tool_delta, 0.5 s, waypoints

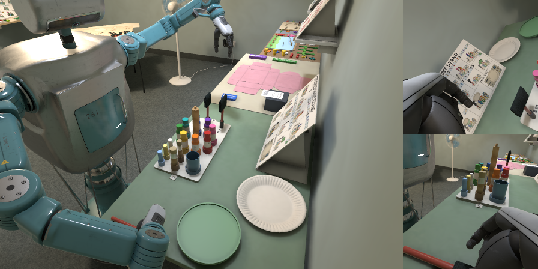R -178 605 362, -52 82 24, 42 0 91, 23, tips 15 20 124, 15 73 126, 6 43 74. L 91 316 1014, 0 100 0, -65 0 76, 45, tips 15 -6 125, 16 -88 126, 6 -43 74. Base. Camera 1419, -1 61 79, 100 1 0

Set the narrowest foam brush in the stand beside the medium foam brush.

R489500521501500499491t500506500i500493500m500500500 L500500500500500500499t500501500i500501500m500500500 B500500500
